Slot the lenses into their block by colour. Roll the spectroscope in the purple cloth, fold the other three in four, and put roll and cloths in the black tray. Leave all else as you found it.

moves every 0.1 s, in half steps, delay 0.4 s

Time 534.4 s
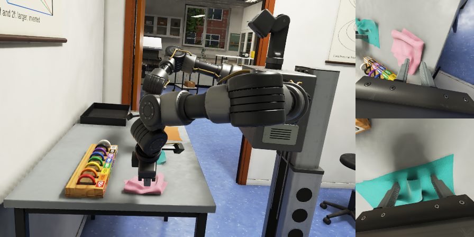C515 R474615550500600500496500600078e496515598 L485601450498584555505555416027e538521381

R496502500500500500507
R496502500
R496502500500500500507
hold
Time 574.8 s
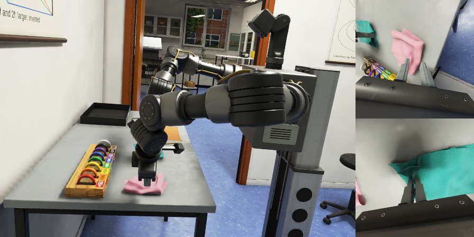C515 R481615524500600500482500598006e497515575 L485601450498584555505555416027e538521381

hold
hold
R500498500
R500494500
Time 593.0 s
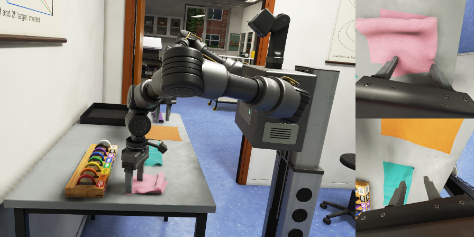C515 R489586570500600499585501553044e509495625 L474615465500600501473501404080e504515420

L502502505498502499506
L501504507
L501504507500500500506
L502502505
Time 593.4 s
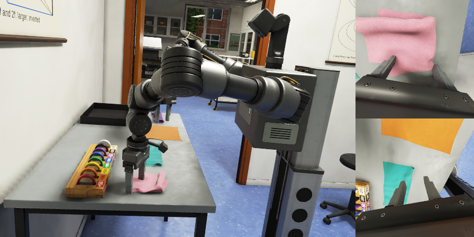C515 R489586570500600499585501553044e509495625 L474615466500600501473501404091e503515421

L501502503
hold
hold
hold
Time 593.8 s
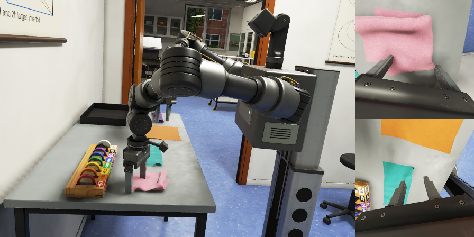C515 R489586570500600499585501553044e509495625 L475615467501600501472501404102e503515422

L500492500
L500484500497500501500
L500478500
L500474500497498501497
L502472501497492501500
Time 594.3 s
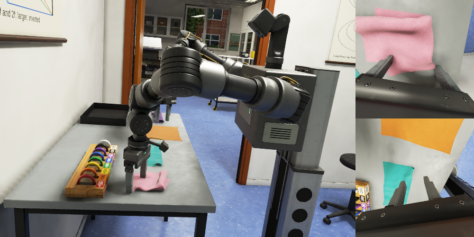C515 R489586570500600499585501553044e509495625 L475615468501600501472501404102e503515422

L504474500500486500500
L505474498500480500497
L503474497500478500494
L503476497500480500500
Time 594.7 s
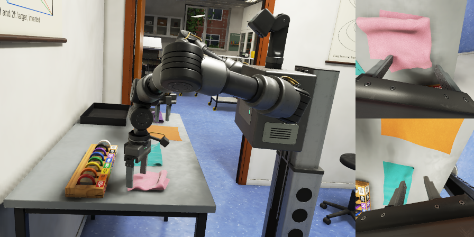C515 R489586570500600499585501553044e509495625 L475610468500600499474499404103e503512422

L504480500500482500500
L504488502500488500500
hold
hold
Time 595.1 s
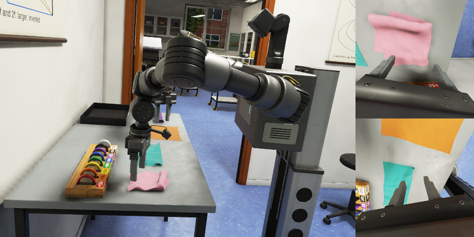C515 R489586570500600499585501553044e509495625 L476604467499600499488499401094e505509421

L505504504501500498497
L511508509501498498500
L515510511500496500497
L514512513500494500494
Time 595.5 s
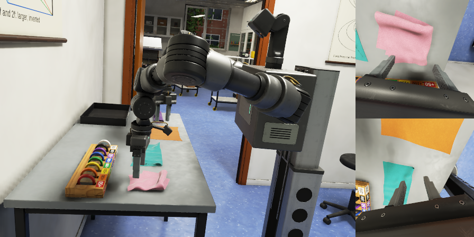C515 R489586570500600499585501553044e509495625 L476602467499600499495499400094e505508420

L516512513500494500500
L514512513500496500497
L514512513500496500500
L514512513501496498500
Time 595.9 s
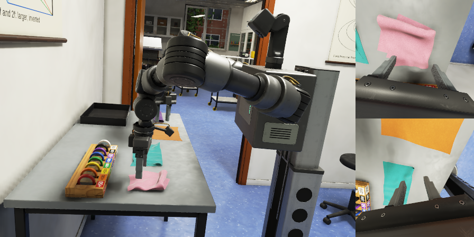C515 R489586570500600499585501553044e509495625 L479604469500600500497500400084e505509421

L512514512501496498500
L511516509500496500500
L507518505
L504520502500500500497
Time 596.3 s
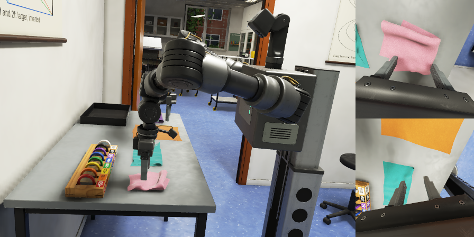C515 R489586570500600499585501553044e509495625 L482607472500600500501500400082e504510422

L500522500
L500518500e497506503
L500510500
hold
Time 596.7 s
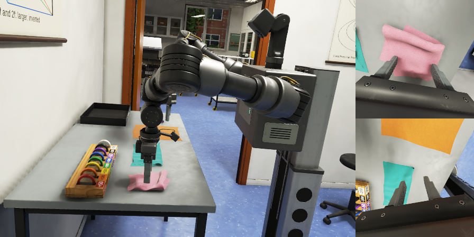C515 R489586570500600499585501553044e509495625 L484610474501600500503500400082e503513423

L500500500
hold
hold
hold
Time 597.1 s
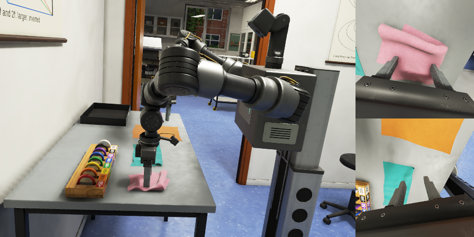C515 R489586570500600499585501553044e509494625 L483613474501600500503500400079e502515424

L500502500
L500508500
L500510500
L500506500
L500504500
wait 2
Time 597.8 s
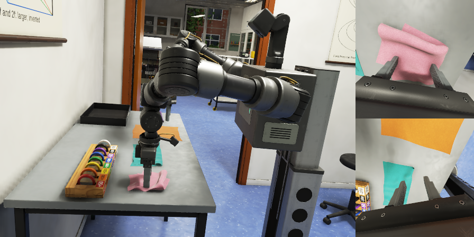C515 R489586570500600499585501553044e509495625 L483614474501600500503500400079e502515424

L500502500
L498502499
L494502499
L489502500
L485504500
L481504498
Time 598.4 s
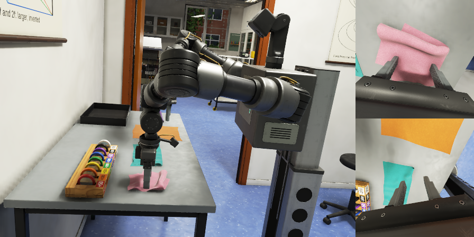C515 R489586570500600499585501553044e509495625 L483615474501600500503500400078e502516424

L479502498
L479502498
L479504498
L481504498
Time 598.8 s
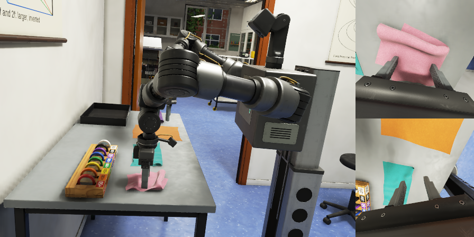C515 R489586570500600499585501553044e509495625 L481615474501600500503500400079e501516424

L481502498
L481502498
L486504498
L490504498
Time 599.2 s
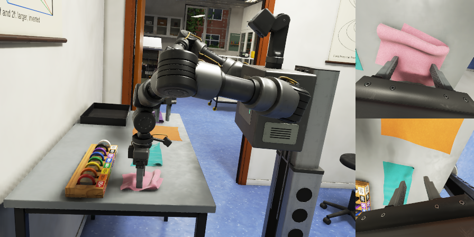C515 R489586570500600499585501553044e509495625 L477615474501600500503500400079e501516425

hold
hold
hold
L498488499
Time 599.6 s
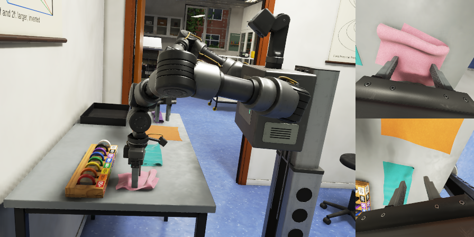C515 R489586570500600499585501553044e509494625 L474615473501600500503500400079e500517427

L500474500499498502503
L503464508499498502503
L507464518499500502505
L510472533
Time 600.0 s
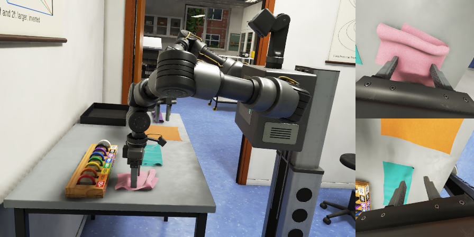C515 R489586570500600499585501553044e509494625 L473615473501600500503500400079e500517427

R500500500 L514482543
L516488550
L516490550498498499506
L516490550
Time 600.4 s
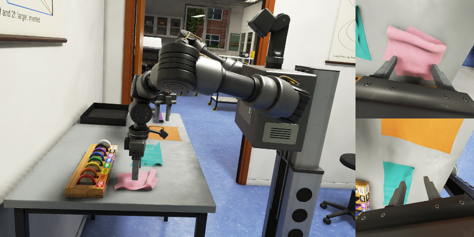C515 R489586570500600499585501553044e509495625 L474608476499600500503500400084e501513427

L516490550
L516490550
L516490550503500499505e494490541
L515494552
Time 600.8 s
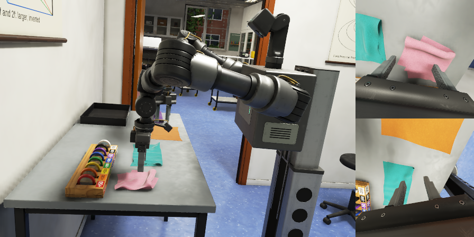C515 R489586570500600499585500553044e509494625 L477605486500600499504499400090e499511434

L515496552500498500500
L515502552
L515504552500498500503
L513506551500496500500
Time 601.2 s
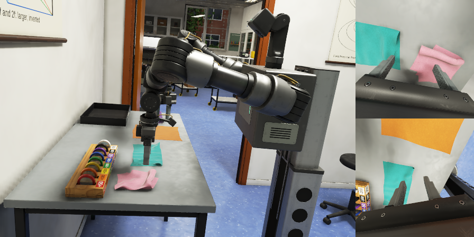C515 R489586570500600499585500553044e509494625 L480603497500600500504500400095e497509443

L513506551500496500500
L512508553502496501500
L512506553502496501504
L513506551500496500500
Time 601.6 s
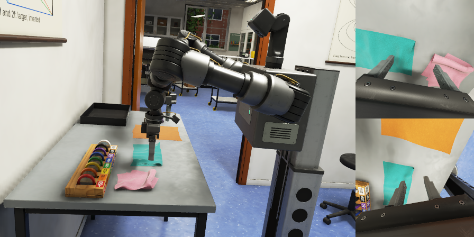C515 R489586570500600499585500553044e509494625 L484603509500600499506499400098e495510453

L514506549500496500500
L512506544500496500500
L509504534
L507502520
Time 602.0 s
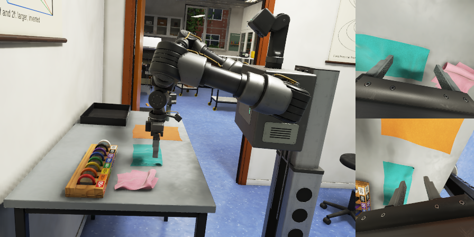C515 R489586570500600499585500553044e509494625 L486605520500600500509500400102e494512463

hold
L500500500
hold
hold
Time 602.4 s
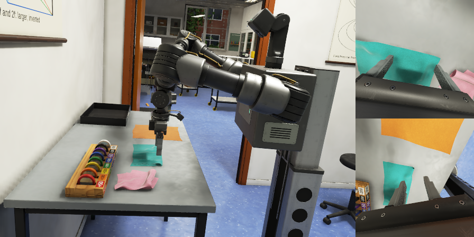C515 R489586570500600499585501553044e509494625 L489606529500600499511499401102e495513472

hold
L500504504
L499510508500500500495
L499512513
L499512513500498500493
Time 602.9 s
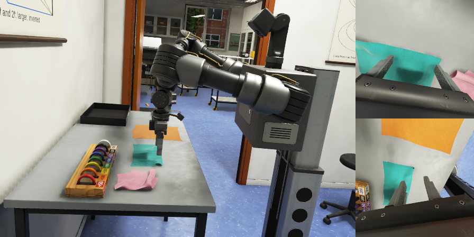C515 R489586570500600499585501553044e509494625 L489606529500600500511500401102e495514473

L499514513
L498514510
L498516506
L500516500e499506502
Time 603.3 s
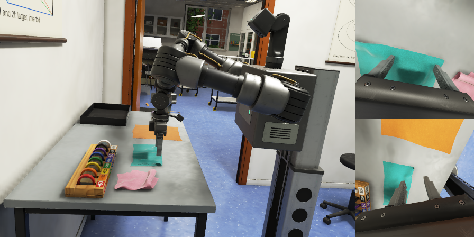C515 R489586570500600499585501553044e509494625 L489608531500600500511500401094e495515475

L500516500e499506502
L500516500e498510499
Le499506502
hold
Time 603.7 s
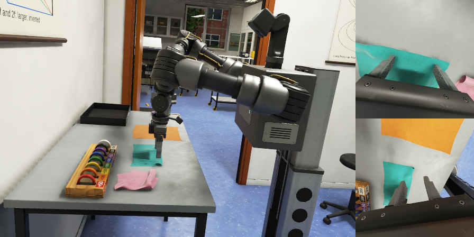C515 R489586570500600499585501553044e509494625 L488611533500600500512500401095e495518477

hold
hold
R500498500
R500494500 L500502500
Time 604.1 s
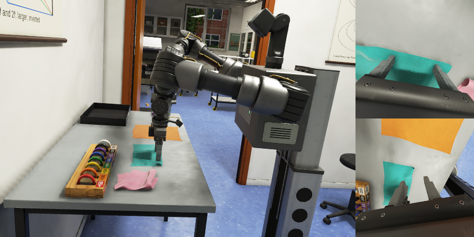C515 R489586570500600499585501553044e509494625 L488614533500600500512500401095e494519478

R500486500e501486498 Le498498499
R500480500e499478497 Le497494501
R501474498e498474499 Le497492501
R503470499e498472499 Le499492502
R500466500e500466500 Le498490504
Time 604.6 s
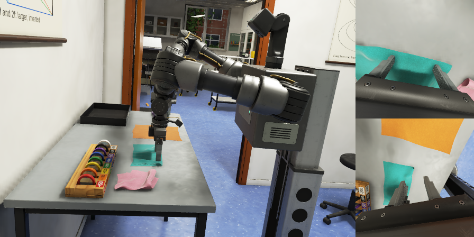C515 R489585570500600499585500553044e509494625 L488614533500600500512500401095e494519478

R500462500e500462500 Le498490504
R500460500e500460500 Le498490504
R500458500e500460500 Le498488504
R500458500e500460500 Le498488504
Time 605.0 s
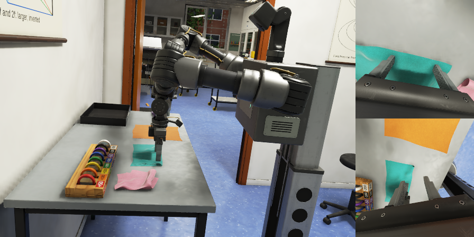C515 R489579570500600499585500553044e509489625 L488614533500600500512500401095e494517479

R500460500e500458500 Le500488504
R500462500e498460499 Le501490503
R500466500e498464499 Le501490503
R500470500e498470499 Le498490504
